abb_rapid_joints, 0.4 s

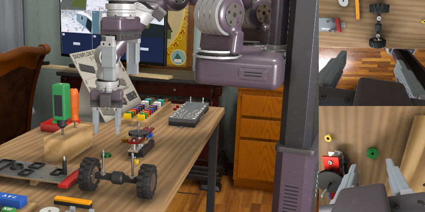R joints -50 65 20 53 0 42 -65, 393 209 87, 1 1 -100, 91 42 1, 54. L joints 63 -3 32 110 0 40 -63, 198 460 309, 0 0 -100, 0 -100 0, 94. Torso joints 835. Base. Camera -306 1345 461, 41 -89 -22, -91 -42 2
T_ROB_R: MoveAbsJ [-50.0,64.8,19.6,53.1,0.1,41.6,-64.9], vmax, fine, tool0;
T_ROB_R: g_MoveTo 53.7;
T_ROB_L: MoveAbsJ [62.9,-2.8,32.3,110.2,-0.1,40.3,-62.8], vmax, fine, tool0;
T_ROB_L: g_MoveTo 94.0;
Set_torso [835.4];
Set_base [0.0,0.0,0.0];

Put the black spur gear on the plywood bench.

T_ROB_R: MoveAbsJ [-51.8,43.4,29.7,74.0,0.4,32.6,-63.4], vmax, fine, tool0;
T_ROB_R: g_MoveTo 76.7;
Set_base [-0.2,-0.1,0.0];
